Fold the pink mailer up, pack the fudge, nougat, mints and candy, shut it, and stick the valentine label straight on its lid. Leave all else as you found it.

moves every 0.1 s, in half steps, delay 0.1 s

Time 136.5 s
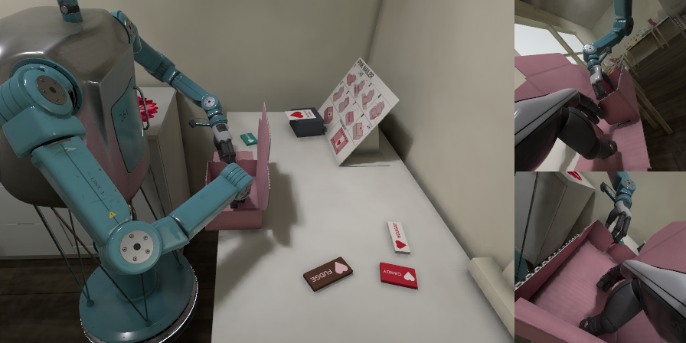C538 R491670424500600500510500600064t516506625i521584625m504586625e446618345 L480664478514590459458543580045t515483624i521423625m504424625e410610556

Rt500505500i500501500 L555500501
Rt500504500 L540502481
Rt499503500i500502500m500501500 L525504461
L516502450
Rt499502500 L509502464
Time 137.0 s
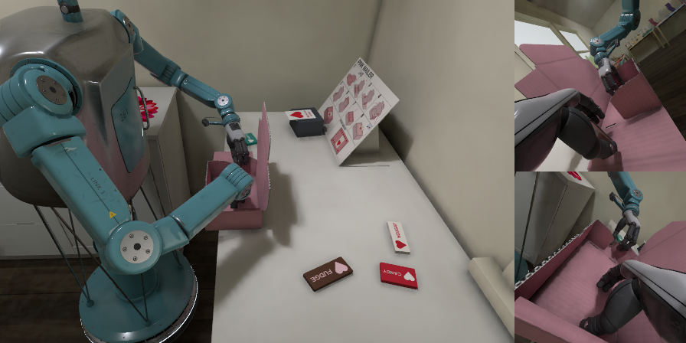C538 R491670424500600500510500600064t516506624i521584625m504586625e446618345 L490664474514590459458543580045t515483624i521423625m504424625e418614550

L502500490
Ri500502500 L493498535
L483494572
L468496589497500499500e451468542
L456498586
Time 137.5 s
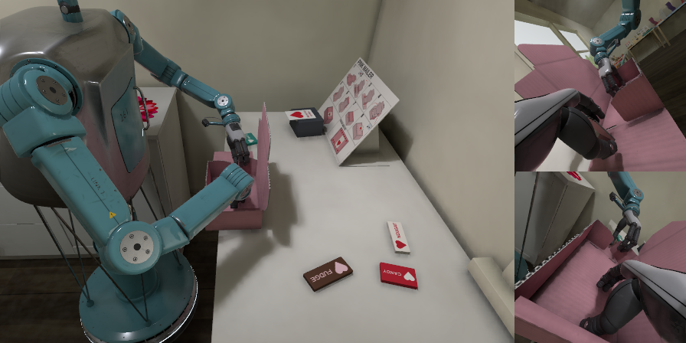C538 R491670424500600501510499600064t516506624i521584625m504586625e446618345 L488663481514590459458543580045t515483624i521423625m504423625e412610555

L447502581496500500500
L443504576494498500500
L440504575494498500500
L440504575494498500500
L440512573491498499500
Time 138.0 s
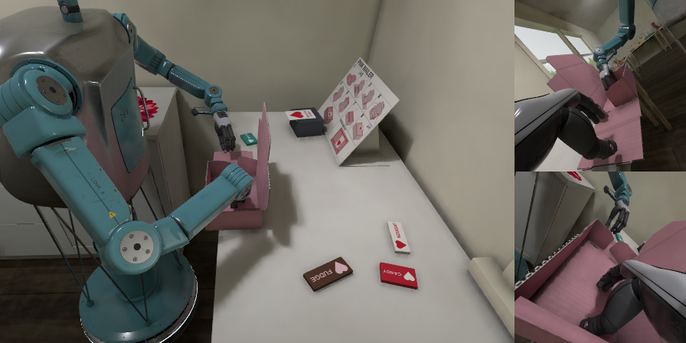C538 R491670424500600501510499600064t516506624i521584625m504586625e446618345 L473663501515588455457547577045t515483624i521423625m504423625e396602562

R497522497 L438524569488498498500
L439542560485498495500
L445556549483498496500e462542466
L464542528487500499500
L486520508494500500500
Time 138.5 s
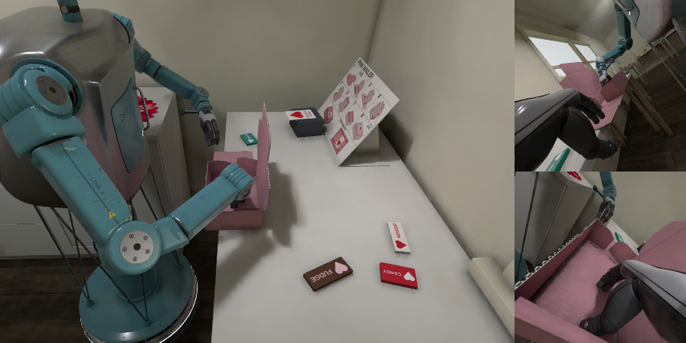C538 R491670424500600500510499600064t516506624i521584625m504586625e446618345 L458672517519581445457557570045t515483624i521423625m504423625e385607558

hold
hold
hold
hold
hold
L504500500
